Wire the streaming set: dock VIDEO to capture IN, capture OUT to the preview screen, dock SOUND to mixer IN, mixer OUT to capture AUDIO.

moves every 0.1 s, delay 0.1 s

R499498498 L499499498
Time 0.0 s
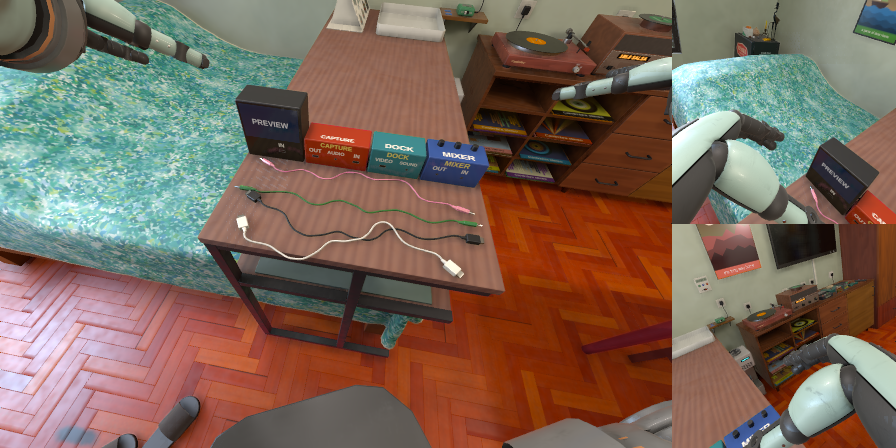C553 R578533327464551578590498543081t513490603i518589604m503590605e633543254 L458529324548557567585488449080t513510603i518411604m503410605e398544274 E486542

R499495498 L499495498e496493496
R500488497501500500500e500488497 L500488497e492476489
R500480496e501479495 L500479495501500500500e491463483
R500474495e500472496 L500473495e492458480
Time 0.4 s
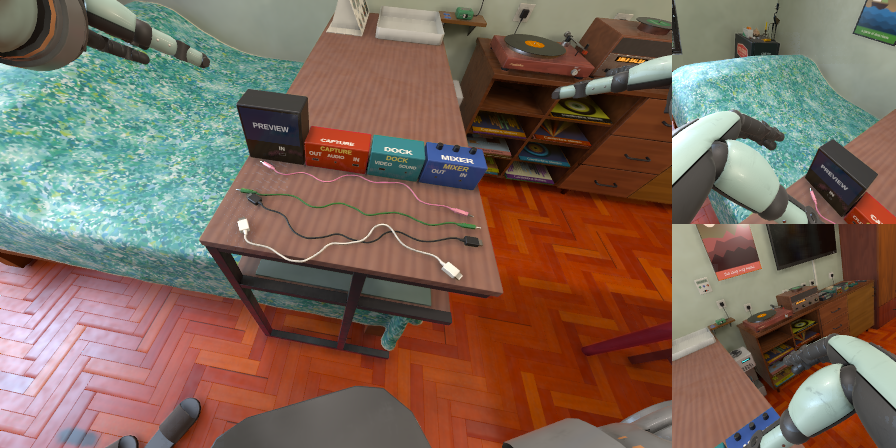C553 R578533328464550579590498543081t513490603i518589604m503590605e632543254 L458528325548557567585489449080t513510603i518411604m503410605e396541273 E486542

R500470496e500468496 L500470496e494457481
R499475499e500470496 L499475498e497465484
R499479500e500473496 L498480500e498474488
R499481501e500475496 L499482501e502486495
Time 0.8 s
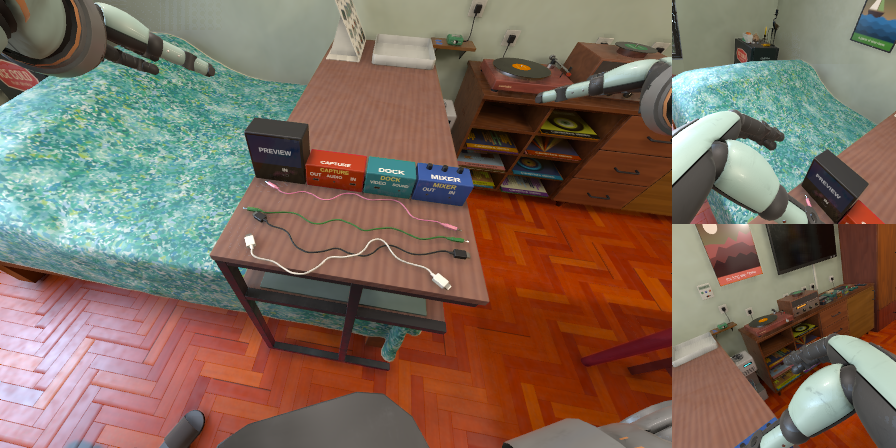C550 R576533334464550579590498543081t513490603i518589604m503590605e631542259 L456528330547557567585489449080t513510603i518411604m503410605e391534271 E486542

R499482500e500476497 L499482500e508502505
R499481499e500476497 L500482500e515516512
R499482499e500476497 L499484500e520522513
R499487500e500477497 L499489500e520522510
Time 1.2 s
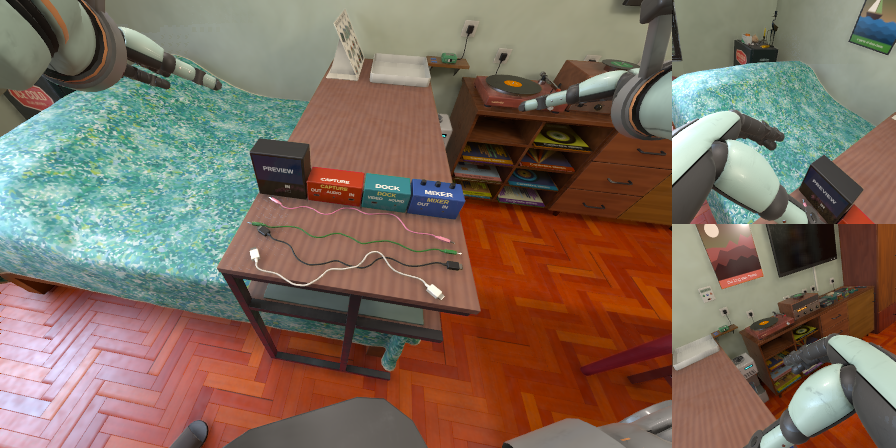C548 R575535339464550579590498543081t513490603i518589604m503590605e630542262 L455531335548557567585489449080t513510603i518411604m503410605e394542276 E486542

R499494500499500500500 L499496500e514517506
R499499499 Le506509503
L499499500500500500500
L499497499
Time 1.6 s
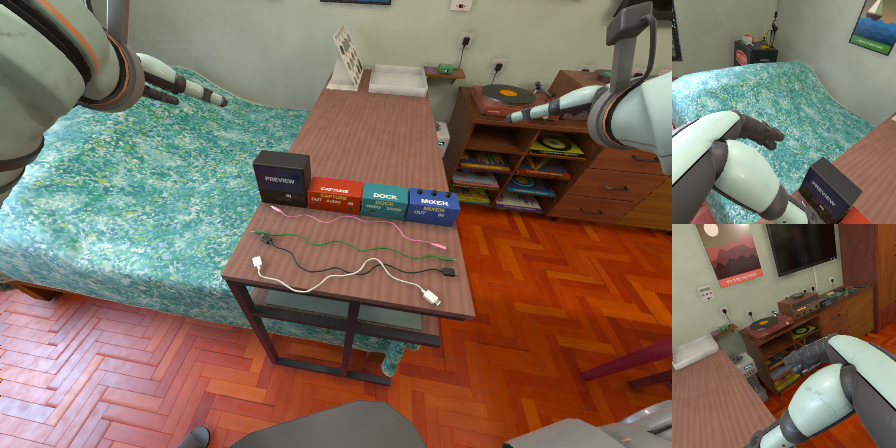C547 R574538341464551578590498543081t513490603i518589604m503590605e630540263 L454534338547557567585489449080t513510603i518411604m503410605e399554281 E486542

hold
E502501
E516508
L499498498 E539519
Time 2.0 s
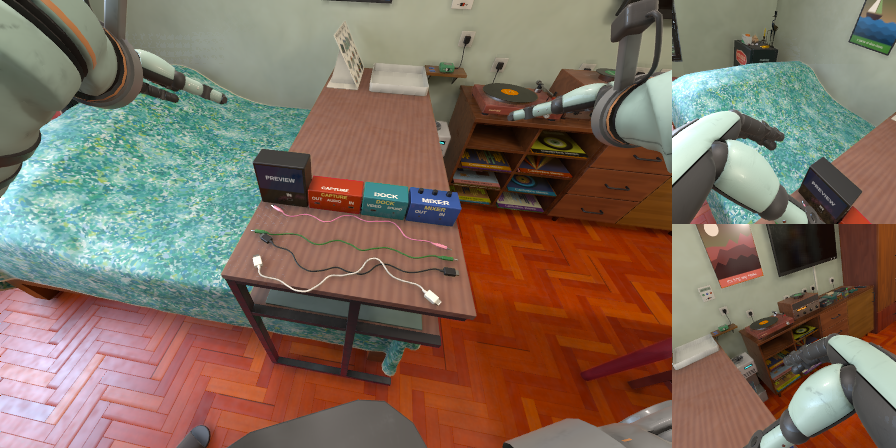C547 R575538341464551578591498542081t513490603i518589604m503590605e630540262 L455534338548557567585489449080t513510603i518411604m503410605e399553282 E486542

E556527
E553525
hold
hold
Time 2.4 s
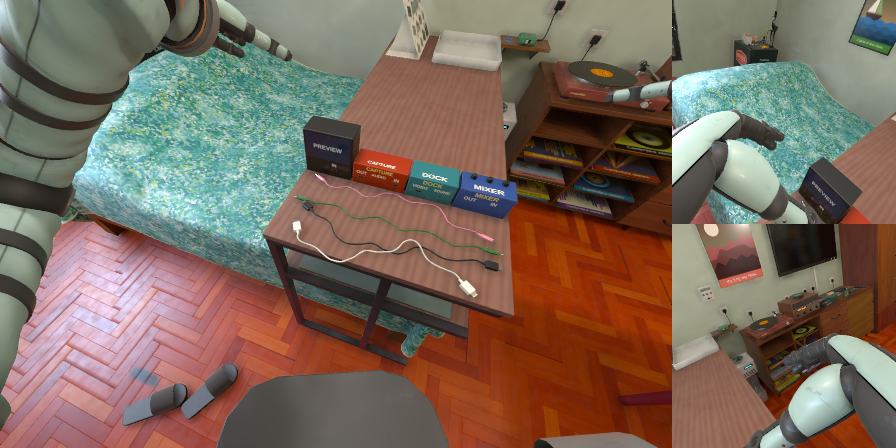C553 R596536324481551584597498523081t513490603i518589604m503590605e634538236 L478532346561557555573489432080t513510603i518411604m503410605e412551302 E498548

hold
hold
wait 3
B501500498
B503502488
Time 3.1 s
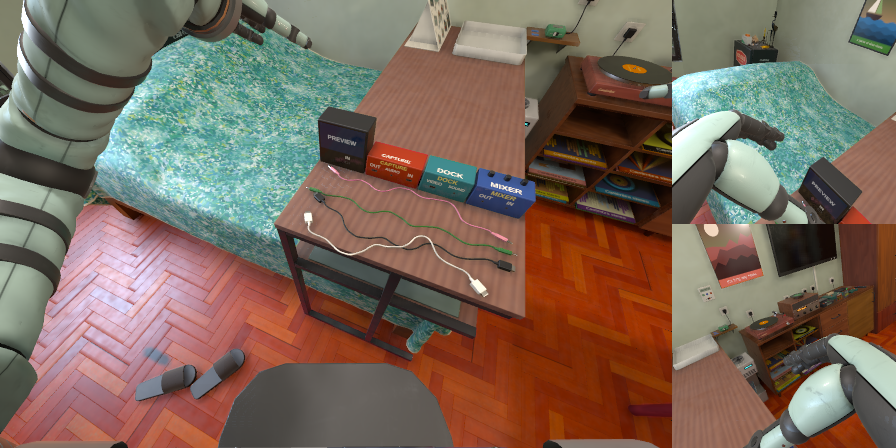C554 R599535321484551585598498520081t513490603i518589604m503590605e634538232 L482531347562557553570489430080t513510603i518411604m503410605e415551306 E500549

B506505472
B510508456
B513509444
B515510436
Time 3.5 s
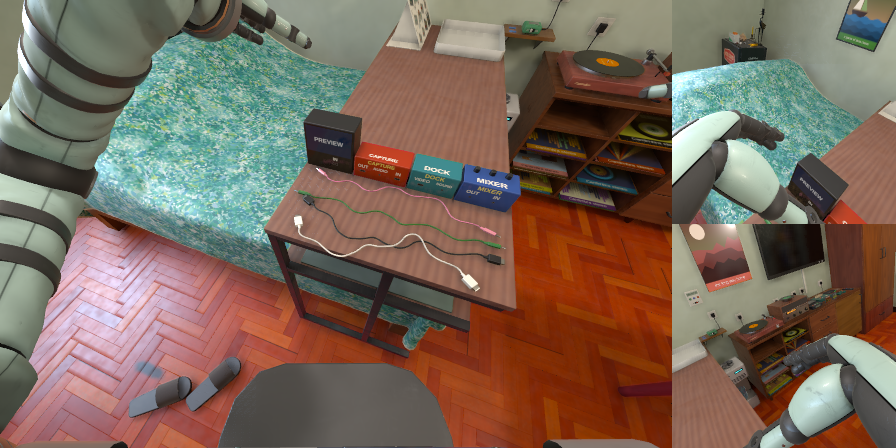C554 R599535321484551585598498520081t513490603i518589604m503590605e634537233 L482531347562557553570489430080t513510603i518411604m503410605e414551306 E500549

B516511432
B516511433
B515510437
B512509446
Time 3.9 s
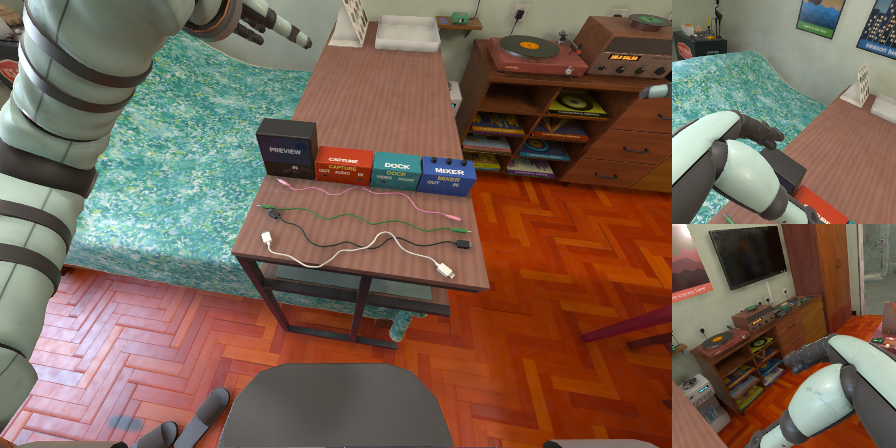C554 R599535321484551585598498520081t513490603i518589604m503590605e634538232 L482531347562557553570489430080t513510603i518411604m503410605e415551305 E500549

B509507459
B506504475
B503502490
hold
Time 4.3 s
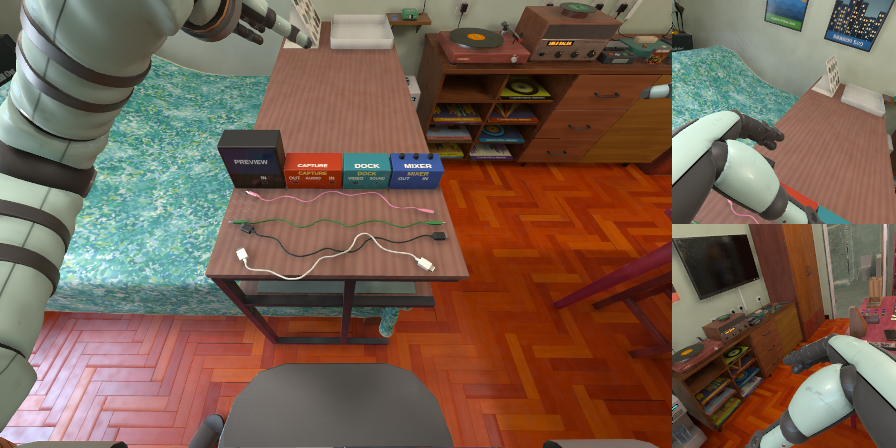C554 R599535321484551585598498520081t513490603i518589604m503590605e635538232 L482531347562557553570489430080t513510603i518411604m503410605e415550305 E500549

hold
hold
hold
hold
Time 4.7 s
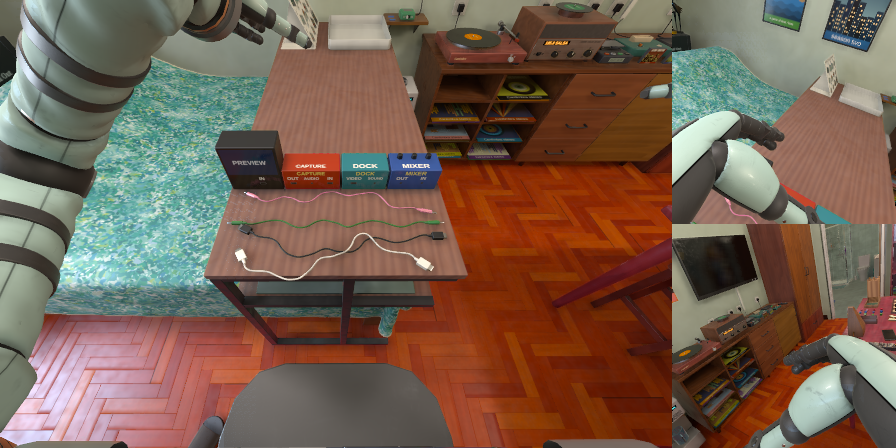C554 R599535321484551585598498520081t513490603i518589604m503590605e634538232 L482531347562557553570489430080t513510603i518411604m503410605e414551306 E500549

Lm500501500
Li498500500m500516499
Li497500500m500537488
Li496500500m501548468
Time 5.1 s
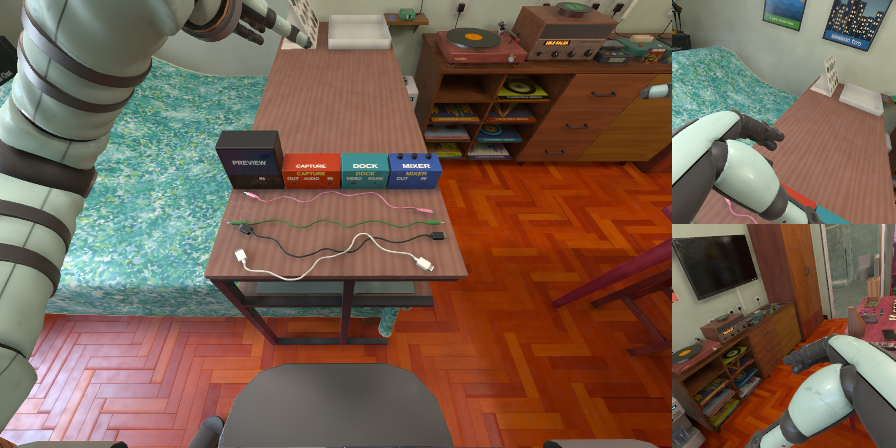C554 R599535321484551585598498520081t513490603i518589604m503590605e634538232 L482531347562557553570489430080t513510603i517411604m503414605e415551305 E500549

Li497500500m502537463
Li498500500m501517472
hold
Lm500502494
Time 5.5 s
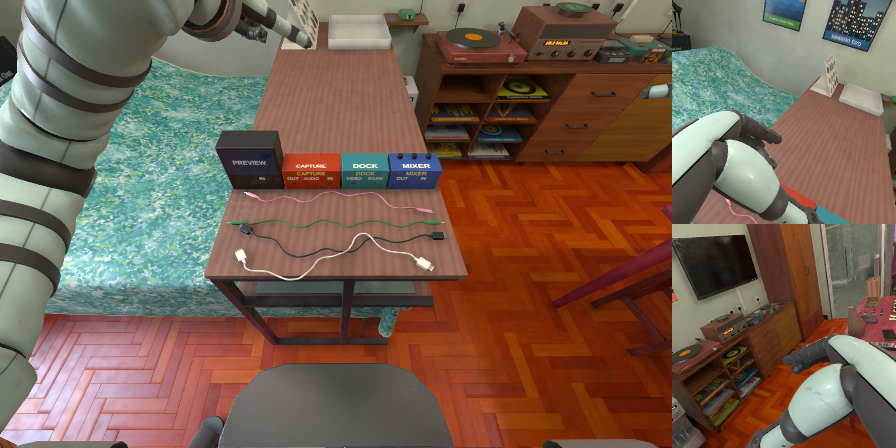C554 R599535321484551585598498520081t513490603i518589604m503590605e634538232 L482531347562557553570489430060t513510603i514411604m505463570e414551306 E500549

Lm500500496
Rm500499500
Ri498500500m500484499
Ri496500500m500463488
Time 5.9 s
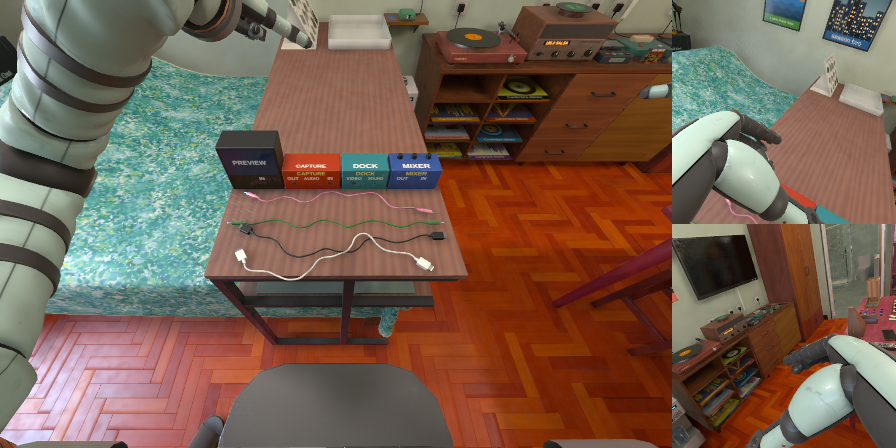C554 R599535321484551585598498520081t513490603i518589604m503589605e634538232 L482531347562557553570489430060t513511603i513411604m505463563e414551306 E500549

Ri496500500m501452468
Ri497500500m502463463
Rm501483472
hold
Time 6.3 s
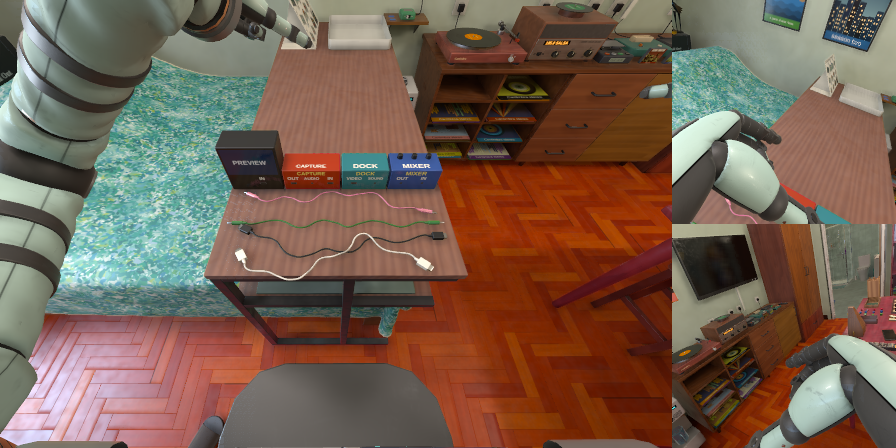C554 R599535321484551585598498520063t513490603i514589604m504541578e634538232 L482531347562557553570489430060t513511603i513411604m505463563e414551306 E500549

Rm500498494
Rm500500496
L498499499500499499500
L495500501500497495500
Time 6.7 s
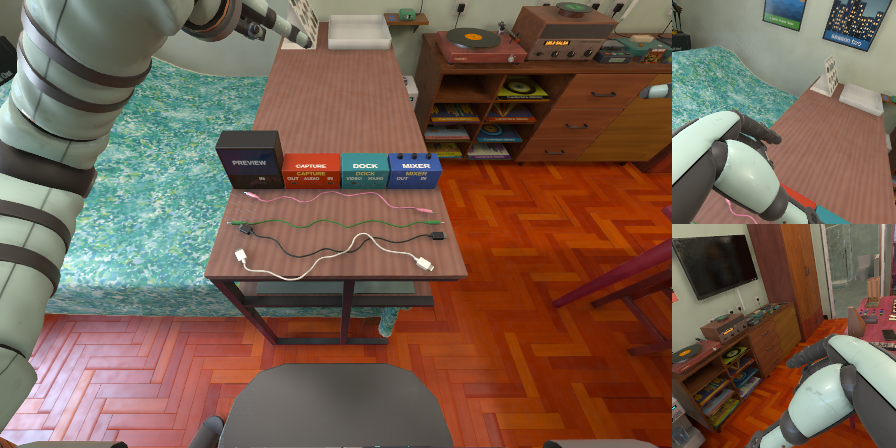C554 R599535321484551585598498520061t513489603i513589604m505536564e634538232 L482531347562557553570489430060t513511603i513411604m505463563e414551306 E500549

L491502504499493488500
L485505509499487481500
L479508512499482474500e487514493
L473511514499477466500e481516489
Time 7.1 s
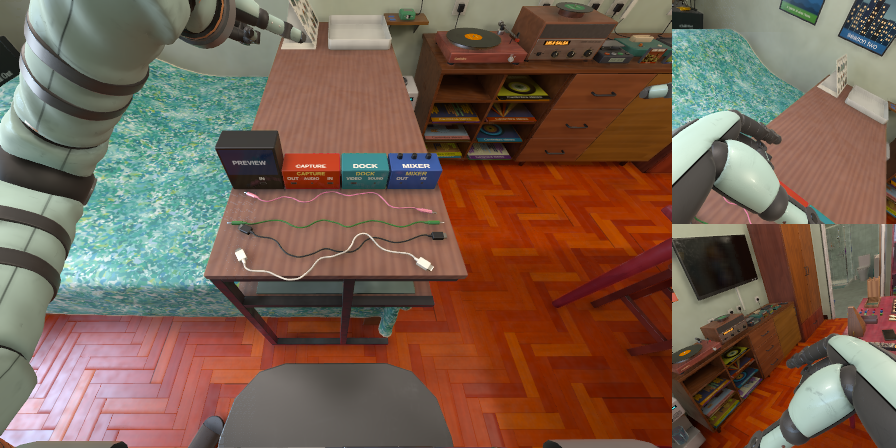C554 R599535321484551585598498520061t513489603i513589604m505537563e634538232 L479532350565547560575475438060t513511603i513411604m505463563e412554305 E500549

L467514516500474460500e479520486
L460516516502471456500e477523483
L454518514503468451500e474524479
L450520511506467448500e474523476
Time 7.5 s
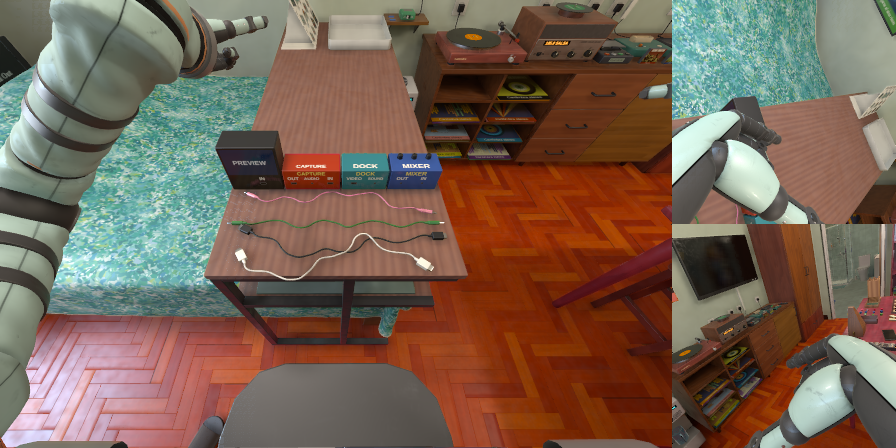C554 R599535321484551585598498520061t513489603i513589604m505537563e634538232 L465538358554511584565432466060t513511603i513411604m505463563e403563298 E500549

L448523508508467446500e473523472
L447524503511469445500e474521469
L448524499513471446500e474518466
L452525495515475447500e475515464
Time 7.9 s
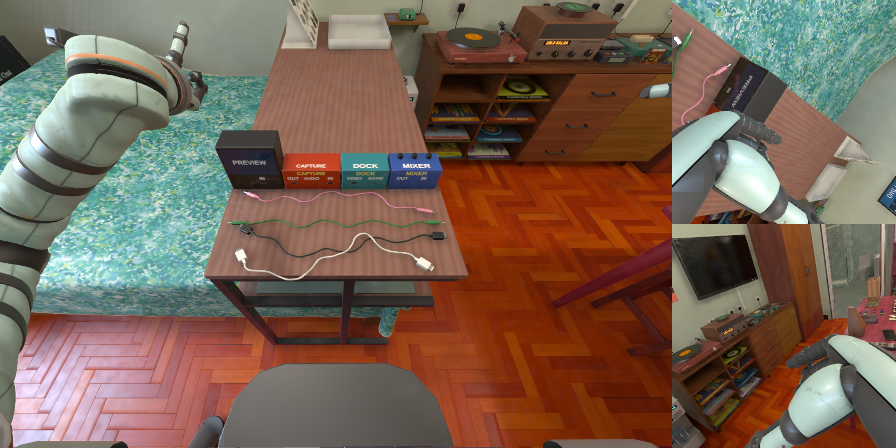C554 R599535321484551585598498520061t513489603i513589604m505537563e634538232 L441547363501475597507403475060t513511603i513411604m505463563e391572286 E500549

L457524491517479449500e476512463
L463522489517484451500e478509463
L470520488517489455500e481505465
L477518488516493459500e483502466
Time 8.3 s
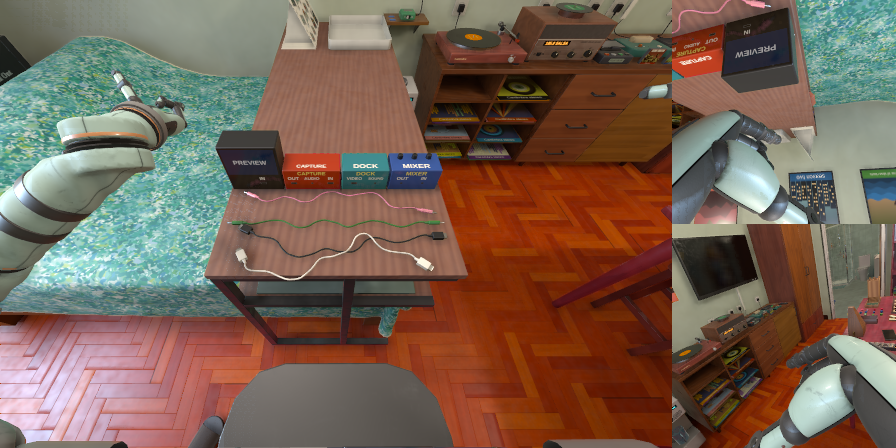C554 R599535321484551585598498520061t513489603i513589604m505537563e635538232 L420558359449474582451430448060t513511603i513411604m505463563e380578270 E500549

L484516488514497463500e485499469
L490514488511501467500e488497472
L494512488508503472500e490496475
L497510490506503477500e492495480
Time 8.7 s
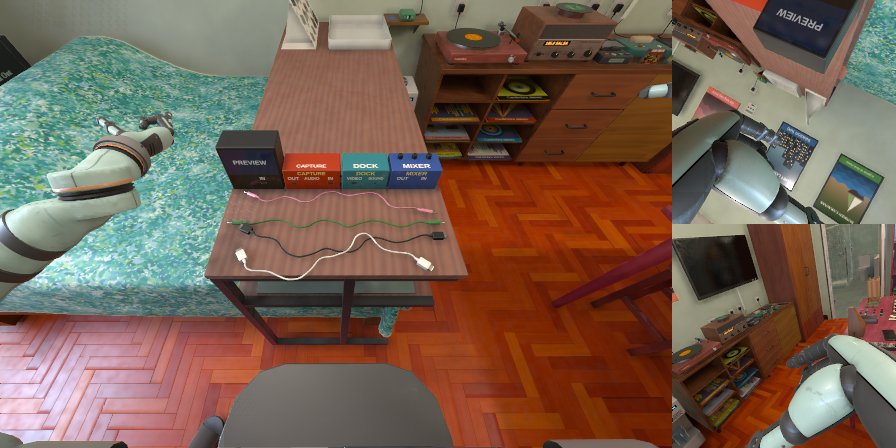C554 R599535321484551585598498520061t513489603i513589604m505537563e635538232 L412566354435492576427479435060t513511603i513411604m505463563e374577256 E500549

L499509491505504482500e494496484
L500506493503504486500e496497488
L501503495502502491500e497497493
L501501497501501495500
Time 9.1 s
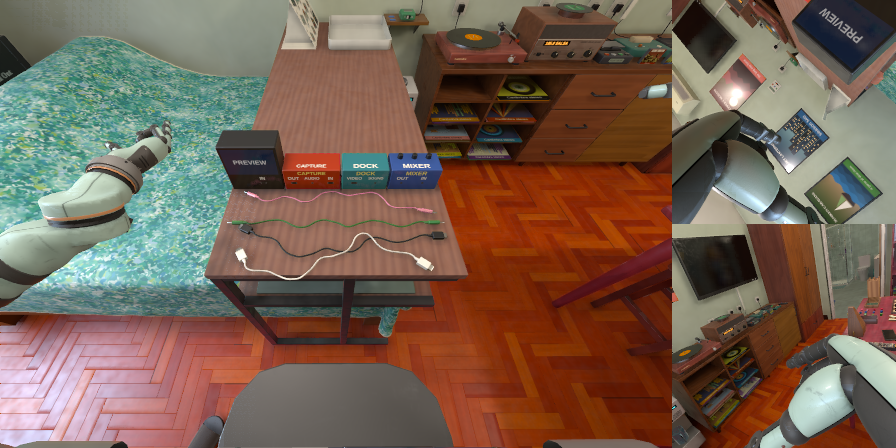C554 R599535321484551585598498520061t513489603i513589604m505537563e635538232 L411571351439505579421505439060t513511603i513411604m505463563e371576248 E500549

hold
hold
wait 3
L500497498
hold
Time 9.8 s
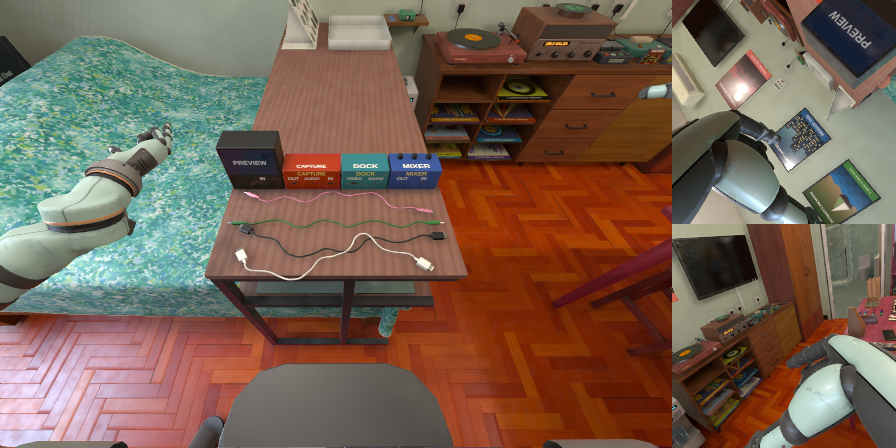C554 R599535321484551585598498520061t513489603i513589604m505537563e635538232 L412572351440507580421509440060t513511603i513411604m505463563e370575248 E500549

hold
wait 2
R498501500500499501500
R495505502499497504500
R491510505498494507500
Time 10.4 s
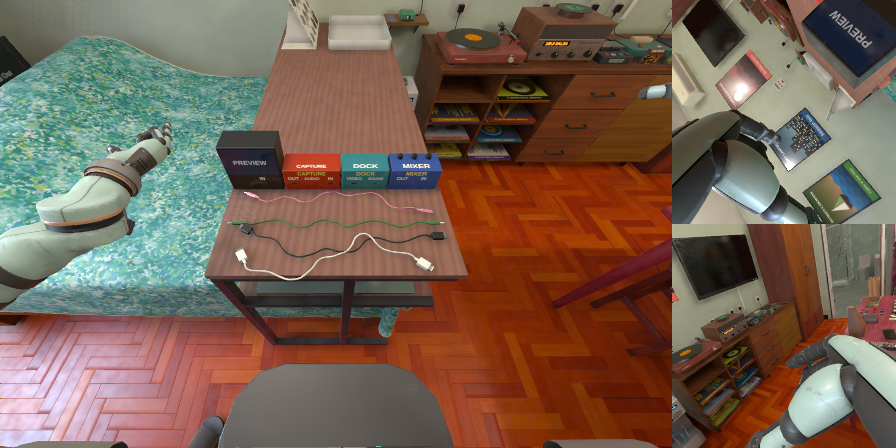C554 R599536322483551585598499520061t513489603i513589604m505537563e635538232 L412571350440507580421509440060t513511603i513411604m505463563e370575248 E500549

R485515507498491511500
R480520507498489516500e500508500
R474523507497487522500e500509499
R467524507496486528500e501513502
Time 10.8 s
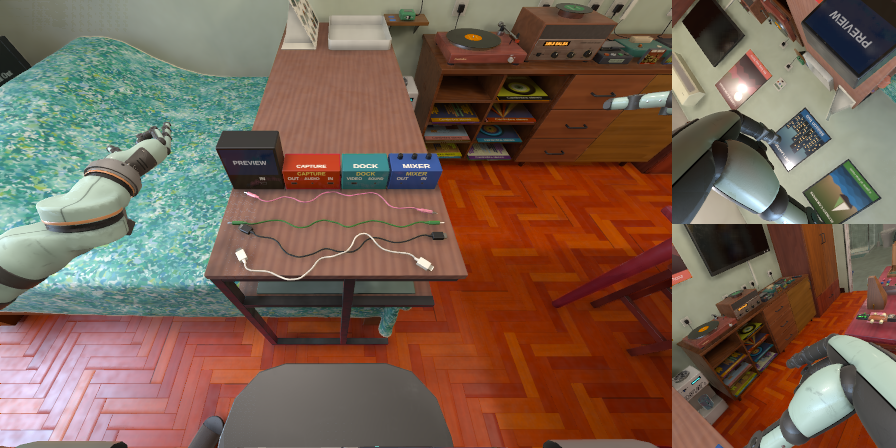C554 R592543325465549580594515532061t513489603i513589604m505537563e635541233 L412571350440507580421509440060t513511603i513411604m505463563e370575248 E500549

R460522505495485534500e502515502
R456518502494486541500e501515502
R454512499493487548500e501519502
R455503498491489555500e501521503
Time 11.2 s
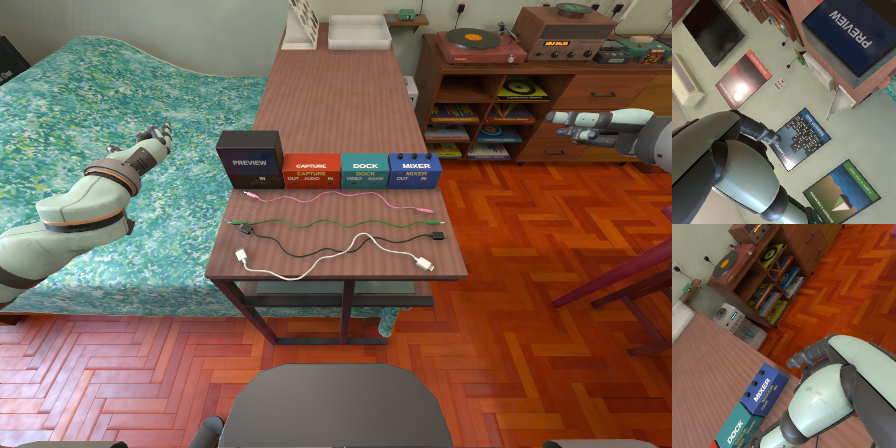C554 R574552327430527566566559546061t513489603i513589604m505537563e635545234 L412571350440507580421509440060t513511603i513411604m505463563e370575248 E500549

R462494498489492560500e500521503
R471486501487496564500e499520505
R484481505484500566500e499521505
R499482511482503567500e498523506
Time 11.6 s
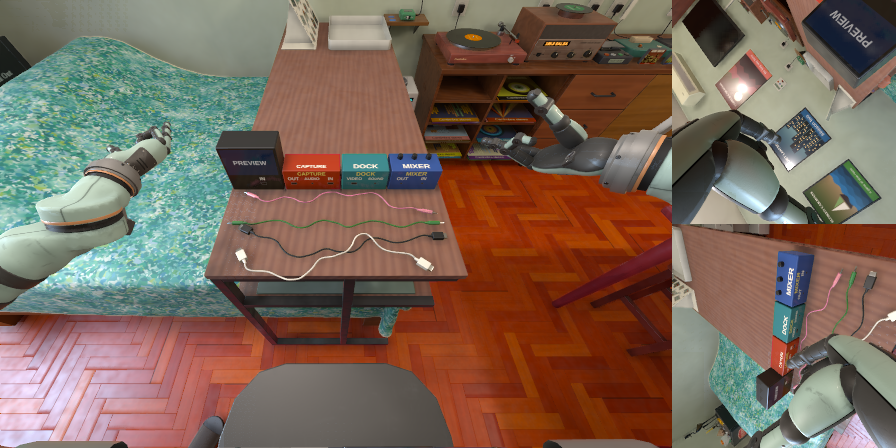C554 R557549327425468558489592537061t513489603i513589604m505537563e635554235 L412571350440507580421509440060t513511603i513411604m505463563e370575248 E500549

R513486517481506567500e497523507
R524496522480509565500
R533509524479512562500e496520508
R538522523479515557500e496518507
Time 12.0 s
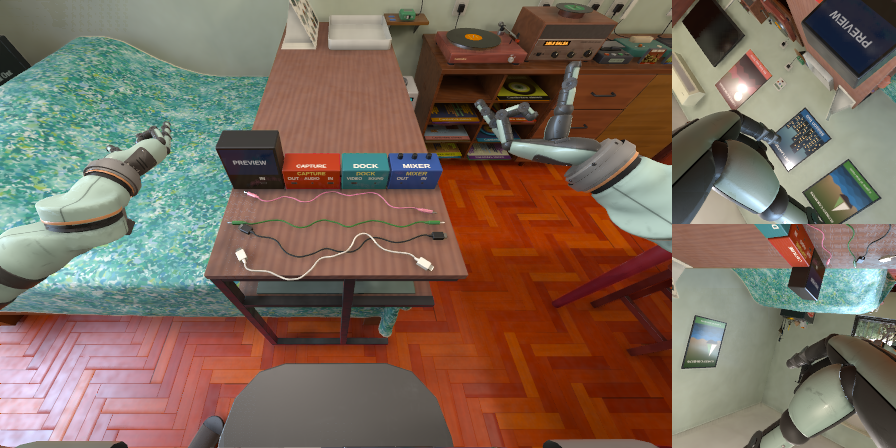C554 R564543335484438577415548521061t513489603i513589604m505537563e634563238 L412571350440507580421509440060t513511603i513411604m505463563e370575247 E500549

R538532519480516551500e496515507
R535541515481517544500e496514507
R531545509482518537500e496512507
R526544504484517531500e496510507
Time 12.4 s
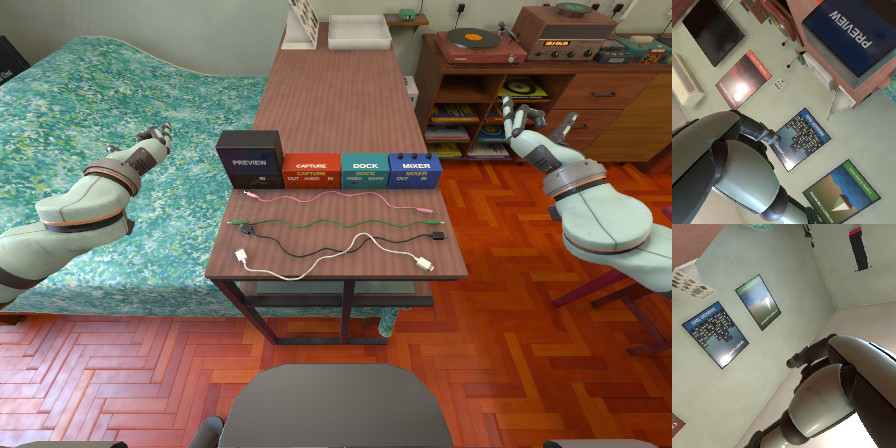C554 R582558345541475588409483538061t513489603i513589604m505537563e632570241 L412571350440507580421509440060t513511603i513411604m505463563e370575247 E500549

R521542500486516525500e496509506
R515535497489514519500e497507506
R510527495491511514500e497506505
R507519496494507509500e498505503
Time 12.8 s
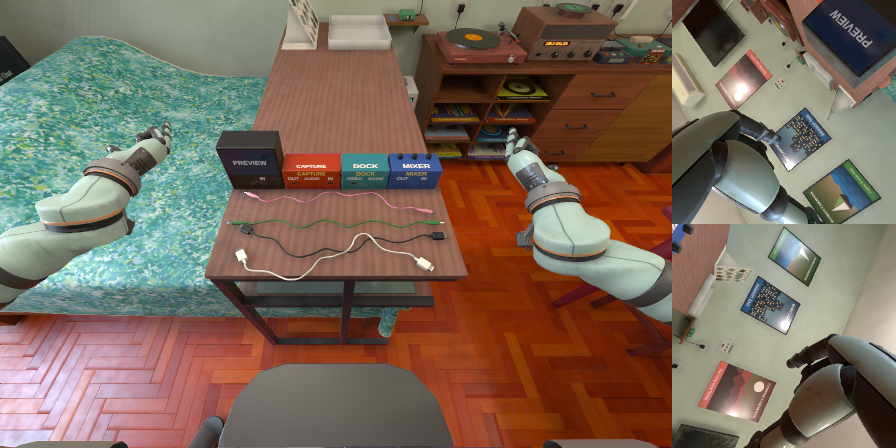C554 R592577346563513576432462563061t513489603i513589604m505537563e631574244 L412571350440507580421509440060t513511603i513411604m505463563e370575247 E500549

R504509497497504505500e499502501
hold
hold
hold
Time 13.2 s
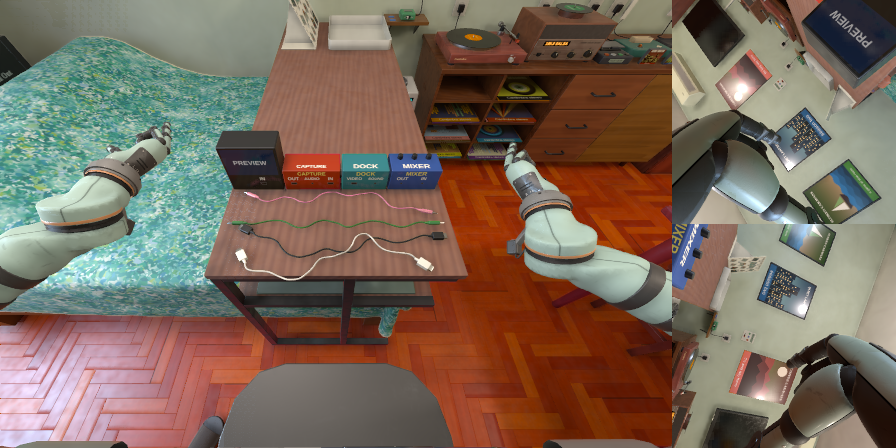C554 R594584344567523571441460570061t513489603i513589604m505537563e630575244 L412571350440507580421509440060t513511603i513411604m505463563e370575247 E500549

hold
hold
hold
R500497498
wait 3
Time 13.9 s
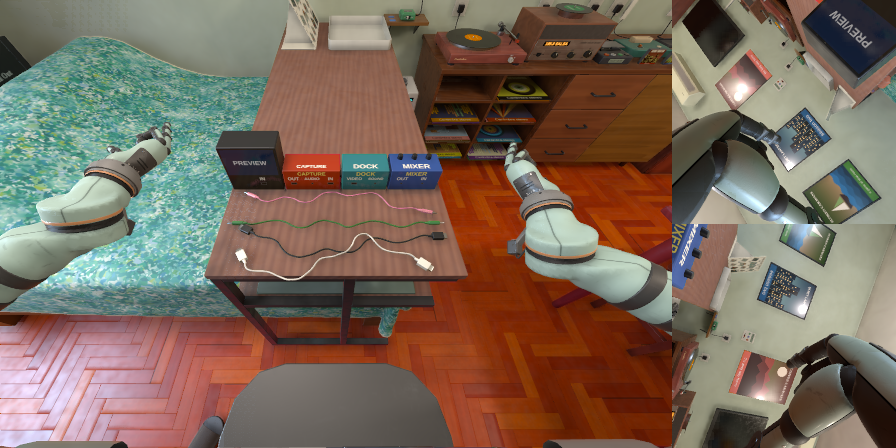C554 R594583344567523571441460570061t513489603i513589604m505537563e630575244 L412571350440507580421509440060t513511603i513411604m505463563e370575247 E500549

Re503488505
Re506471512
Re506462516
Re504461516
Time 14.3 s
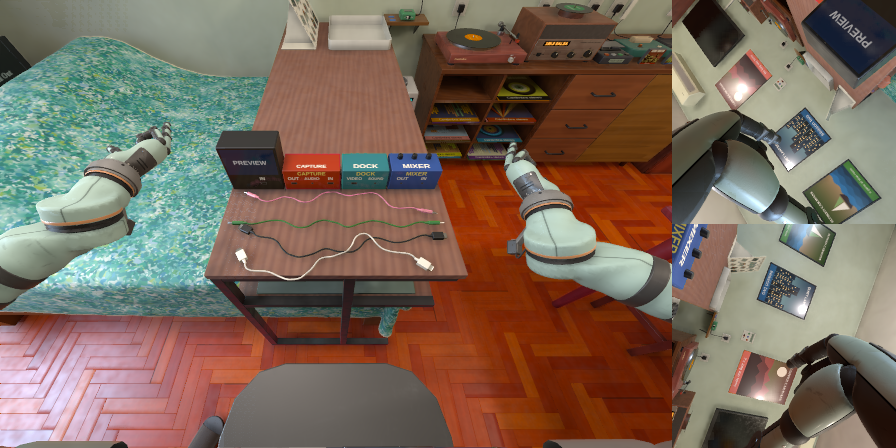C554 R594583344567523571440460570061t513489603i513589604m505537563e632569247 L412571350440507580421509440060t513511603i513411604m505463563e370575247 E500549

Re501466515
Re499471514
R500499499499500500500e498474513
Re497477512
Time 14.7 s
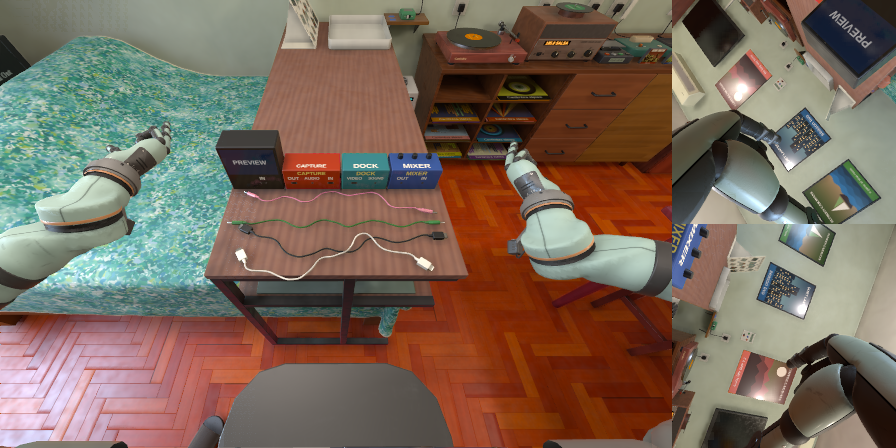C554 R594583344567523571440460570061t513489603i513589604m505537563e633554253 L412571350440507580421509439060t513511603i513411604m505463563e370575247 E500549

Re496479512
Re496478511
Re494480512 Le500500500
Re493477514 Le500500500
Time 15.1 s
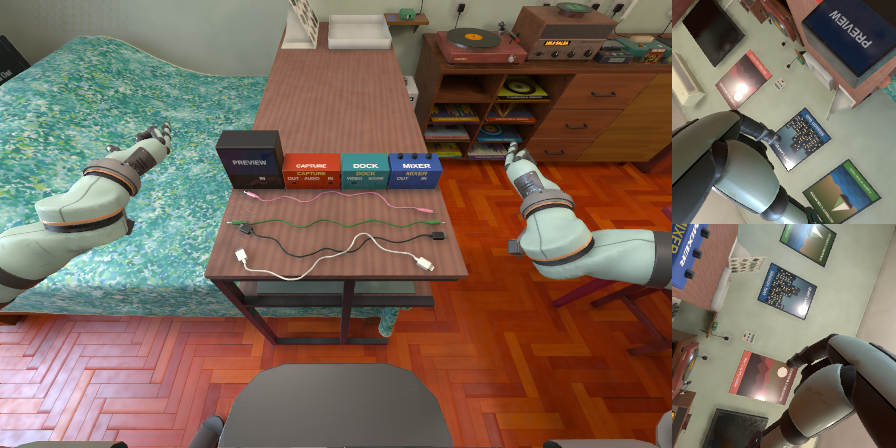C554 R594583344567524571440460570061t513489603i513589604m505537563e631545258 L412571350440507580421509440060t513511603i513411604m505463563e370575247 E500549

Re493479513 Le500501500
Re492480513
Re491482513
Re490481514
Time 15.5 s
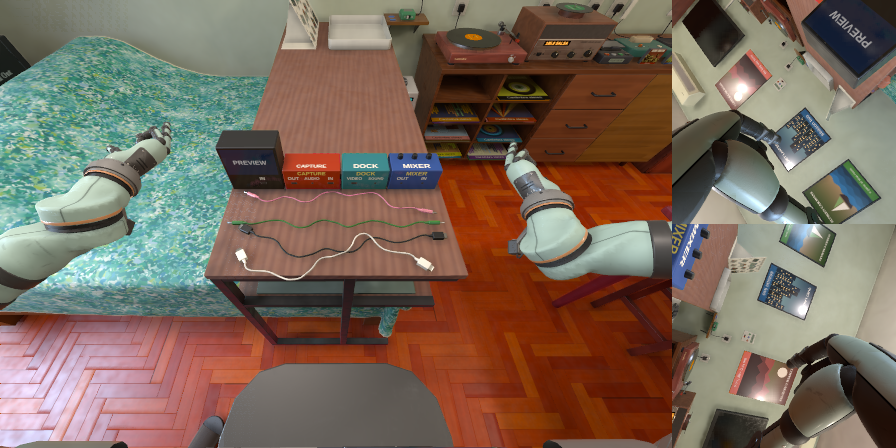C554 R594583344567523571440460570061t513489603i513589604m505537563e628536263 L412571350440507580421509440060t513511603i513411604m505463563e370575247 E500549

Re488481515
Rt500501500i500499500e485477518 Lt500499500i500501500
R496501497499503501500t500506501i500494501 L502502497499500499500t500494501i500506501
R491503494498507503500t500512501i500489501 L506507495497501499500t500488501i500511501
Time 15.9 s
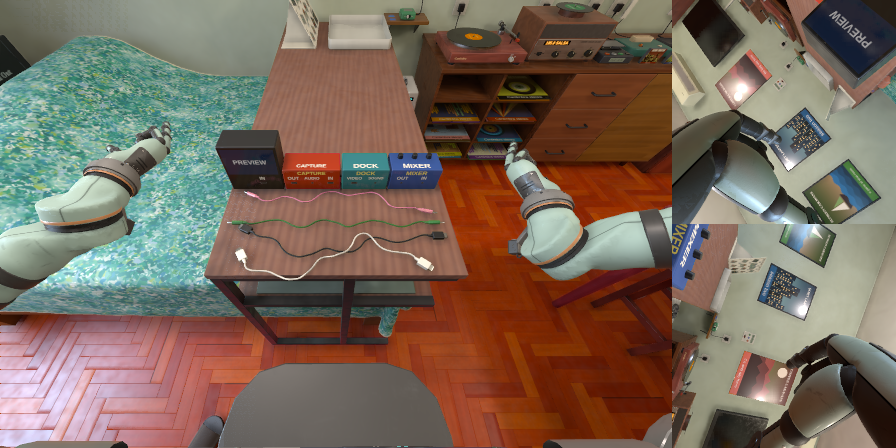C554 R594583344567523570441460570060t513490603i513588604m505537563e623527270 L412571350440507580421509439059t513510603i513412604m505463563e370575247 E500549

R484510491496511505500t500515501i500485501 L512514492495501498500t500485501i500515501
R476513488495515506500t500513500i500486500e484523531 L516518490494501496500t500487500i500514500
R470517485493519507500t500512500i500487500e479533536 L519524488492502495500t500488500i500513500
R467519484492522508500t500504500i500497500e478548534 L522529486490502495500t500496500i500503500
